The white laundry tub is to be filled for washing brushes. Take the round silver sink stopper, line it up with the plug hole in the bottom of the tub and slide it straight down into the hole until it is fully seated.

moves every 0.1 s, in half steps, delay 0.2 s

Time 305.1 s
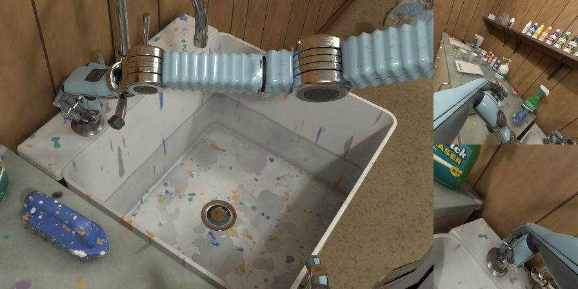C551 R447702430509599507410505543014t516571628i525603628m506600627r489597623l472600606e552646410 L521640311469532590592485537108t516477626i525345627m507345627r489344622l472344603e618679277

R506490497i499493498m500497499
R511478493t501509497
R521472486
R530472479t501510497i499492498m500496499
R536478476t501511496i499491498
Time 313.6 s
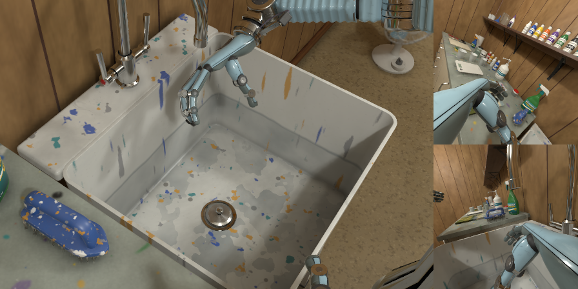C551 R516696432531567433410498456108t516523626i525655627m507655628r489656622l472656603e600646457 L521640311469532590592485537108t516477626i525345627m507345627r489344622l472344603e618680277

hold
hold
hold
hold
hold
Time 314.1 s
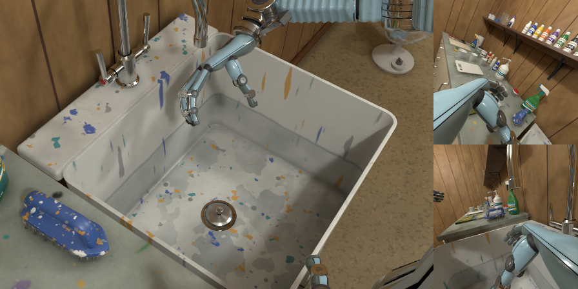C551 R516696432531567433410498456108t516523626i525655627m507655628r489656622l472656603e600646457 L521640311469532590592485537108t516477626i525345627m507345627r489344622l472344603e618680277

done
